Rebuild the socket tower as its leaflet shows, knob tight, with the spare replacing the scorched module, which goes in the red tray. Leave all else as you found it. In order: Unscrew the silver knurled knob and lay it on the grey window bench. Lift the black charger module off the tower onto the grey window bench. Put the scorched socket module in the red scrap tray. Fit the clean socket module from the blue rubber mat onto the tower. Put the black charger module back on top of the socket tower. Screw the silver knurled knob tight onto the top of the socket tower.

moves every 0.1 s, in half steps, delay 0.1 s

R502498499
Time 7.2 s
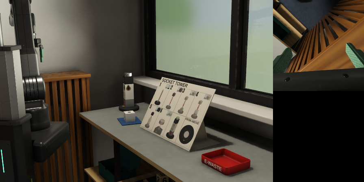C512 R348558721500600500401500517110e367470635

B501499496
R501500497 B504497486
B507495473
B510492461
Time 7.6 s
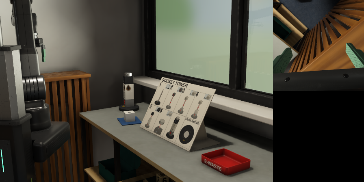C512 R352558722500600500402500519110e369470636

B513489449
B516487440
B518486433
B519485428
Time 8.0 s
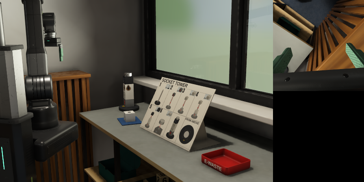C512 R379558730500600500406500535110e380470641

B519485426
B518484426
B518485429
B517486435
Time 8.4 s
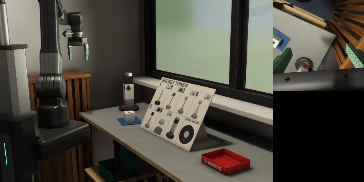C512 R417558732500600500417500555110e398470646

B515488444
B512491454
B509493465
B505496478
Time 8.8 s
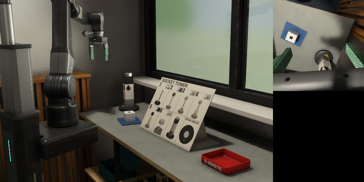C512 R444558728500600500427500568110e412470646

B502498491
hold
hold
hold
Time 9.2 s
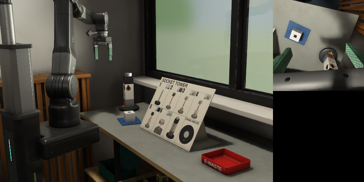C512 R448558727500600500429500570110e415470646

hold
R506500506
R513504517500498500497
R526508535
R535512552500496500493
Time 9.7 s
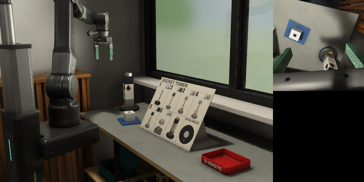C512 R450558729500600500428500570110e416470648

R545514567500494500500
R551516575502494501490
R555516577502494501500
R555516577501494498497
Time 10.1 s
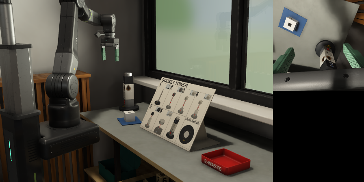C512 R459561743499600500426500567100e422476663

R552516578501496498500
R552516578501496498496
R553516576503494499500
R552516574502494501500
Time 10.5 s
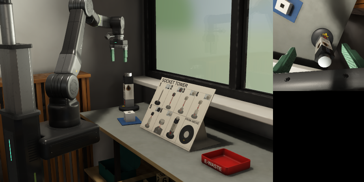C512 R471565761500600499423500564093e429487681

R547514566500494500500
R539512557501496498497
R527508538503498499500
R518504522
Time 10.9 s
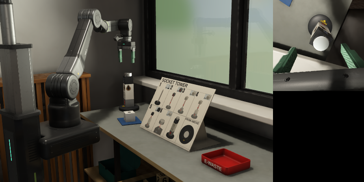C512 R482569776500600499421500561090e437501696

R509500508
R502498501
hold
hold
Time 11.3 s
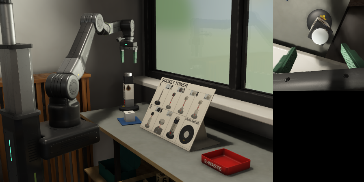C512 R484570780500600500420500560090e438505699

hold
hold
R500496496
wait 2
R500498496
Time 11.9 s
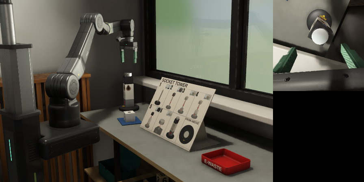C512 R484569780500600500420500560090e438505699

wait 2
R499510497500498500495
R497526498500498500480
R492550498
R490566497500500500478
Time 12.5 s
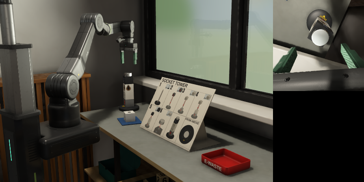C512 R484572780500600500420500560090e438505699

R492564498
R495552497
R498538496
R499526497
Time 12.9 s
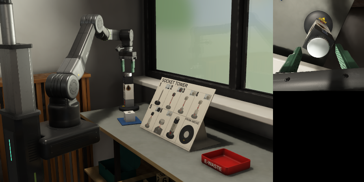C512 R482586780500600500420500560068e438507701

R500514496
hold
R501496498
hold
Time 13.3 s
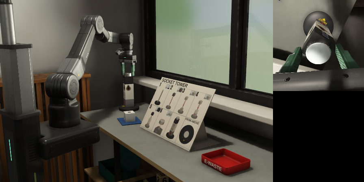C512 R482590779500600500420500560068e438507701

hold
R499498497500500500460
R499498497500500500460
R499498497500500500460
hold
R502498497500500500460
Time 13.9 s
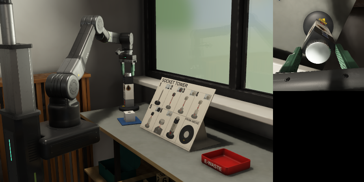C512 R482590780500600500420500560062e438508702

R499498497500500500460
R499498497500494500490
R499498497500456500490
R499498497500414500490
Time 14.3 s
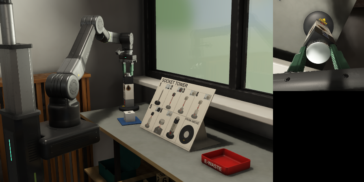C512 R482590780500600500419500559047e438508702

R499498497500396500500
R499498497500394500500
R499498497502394501500
R499498497502396501500
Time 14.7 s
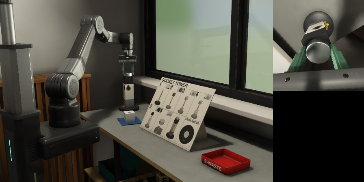C512 R483590780500600499400500490047e438508702

R499498497500396500500
R499498497500394500500
R499498497500394500500
R499498497500394500500
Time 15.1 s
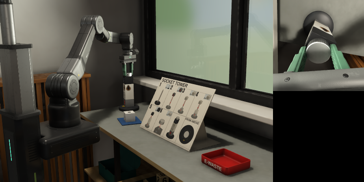C512 R483590780500600500438500422047e438507701

R499498497500394500500
R499498497500394500500
R499498497500394500500
R498498496500396500500
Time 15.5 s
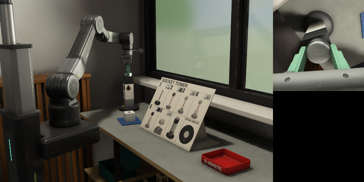C512 R483590780500600500514500401047e438507701

R498498496500396500500
R498498496500402500500
R498498496500438500500
R499498497500478500500
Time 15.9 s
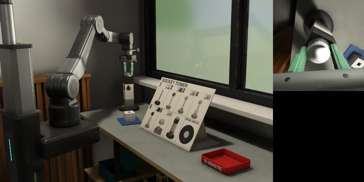C512 R483590780500600500579500439047e438507701

hold
hold
R498498496500500500510
R498498496500500500509
hold
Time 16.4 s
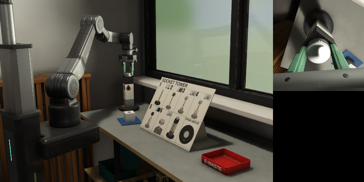C512 R483590780500600500585500448047e438507701

hold
R502498497500508500500
R502498497500548500500
R502498497500588500500
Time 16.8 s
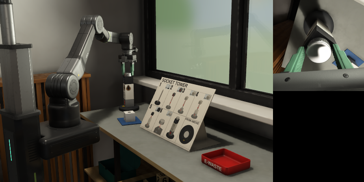C512 R482590780500600500581500441056e438507701

R501498498500606500500
R499498497500610500500
R499498497500608500500
R499498497500608500500
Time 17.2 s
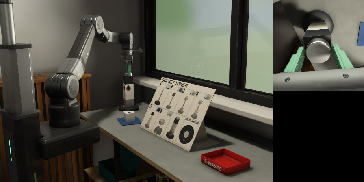C512 R482590780500600500514500401056e438507701

R499498497500610500500
R499498497500610500500
R501498498500608500500
R502498497500608500500
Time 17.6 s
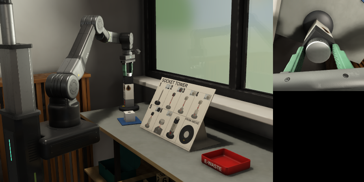C512 R482590780500600500436500423056e438507701

R500498496500610500500
R499498497500610500500
R499498497500608500500
R499498497500608500500
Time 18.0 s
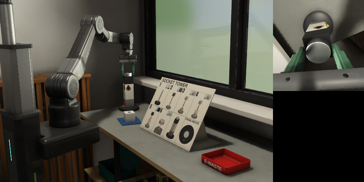C512 R482590780500600500400500495056e438507701

R499498497500610500500
R499498497500610500500
R501498498500608500500
R502498497500608500500
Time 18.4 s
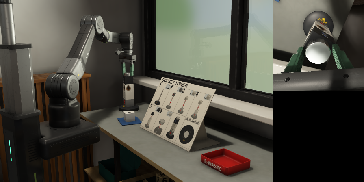C512 R482590780500600500429500571056e438507701

R500498496500610500500
R499498497500610500500
R499498497500608500500
R499498497500608500500
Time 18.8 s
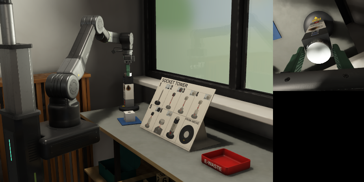C512 R482590780500600500505500600056e438508702

R499498497501610498500
R499496497501610498500
R499496497500608500500
R502498497500608500500
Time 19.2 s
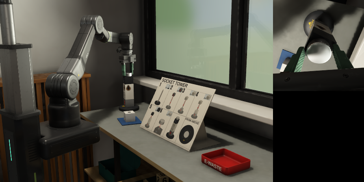C512 R482590780500600500577500563056e438507701

R502500497500610500500
R499498497500602500500
R499498497500562500500
R499498497501522498500
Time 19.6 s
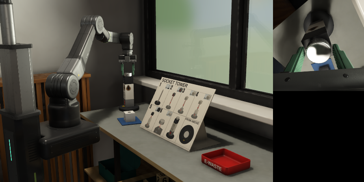C512 R482590780500600499600500492056e438508702

hold
hold
R502498497502498501460
R502498497502498501460
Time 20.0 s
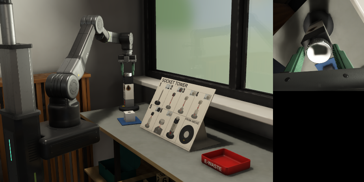C512 R482590780500600500599500488056e438507701

R499498497500500500460
R499498497500500500460
R499498497500500500490
R499498497500500500490
R499498497500492500490
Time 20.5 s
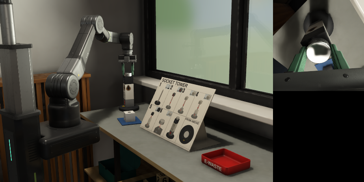C512 R483590780500600500599500488047e438507701

R499498497500456500500
R499498497500418500500
R499498497500402500500
R499498497500400500500
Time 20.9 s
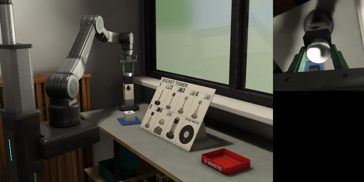C512 R483590780500600500595500530047e438507701

R499498497500398500500
R499498497500398500500
R499498497500398500500
R499498497500398500500
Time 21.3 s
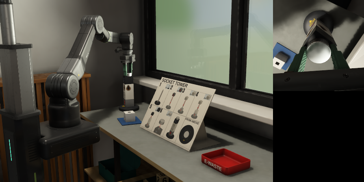C512 R483590780500600500547500588047e438507701

R499498497500398500500
R499498497500398500500
R499498497500398500500
R499498497500398500500
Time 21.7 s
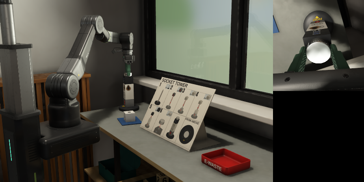C512 R483590780500600500471500596047e438507701

R499498497500398500500
R499498497500398500500
R499498497500398500500
R499498497500398500500
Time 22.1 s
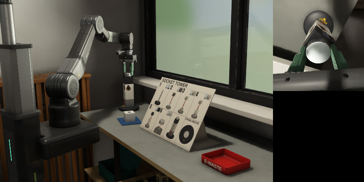C512 R483590780500600500412500548047e438507701

R499498497500398500500
R499498497500398500500
R499498497500398500500
R499498497500398500500
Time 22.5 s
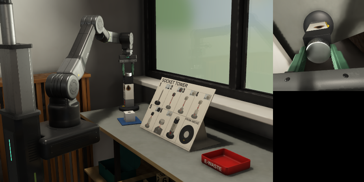C512 R483590780500600500404500472047e438507701

R499496497500398500500
R499496497500398500500
R499496497500398500500
R499496497500398500500
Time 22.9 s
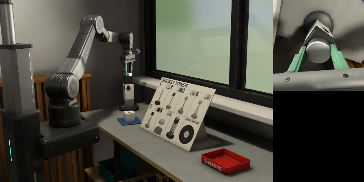C512 R482589780500600500451500413047e438507701

R499496497500398500500
R499496497500398500500
R499496497500398500500
R499496497500396500500
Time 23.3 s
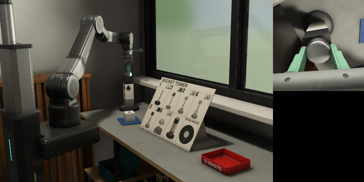C512 R482589780500600500527500404047e438507701

R499496497500396500500
R499496497500406500500
R499496497500442500500
R499496497500480500500
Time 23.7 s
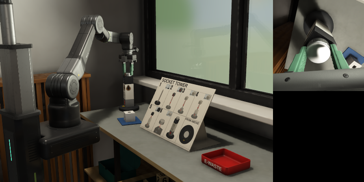C512 R482589780500600500583500445047e438507701

hold
hold
R499496497500500500510
hold
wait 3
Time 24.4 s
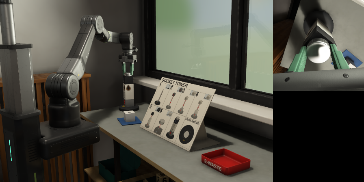C512 R482589780500600500585500448050e438507701

hold
R502500497500524500500
R502500497500570500500
R499498497500600500500
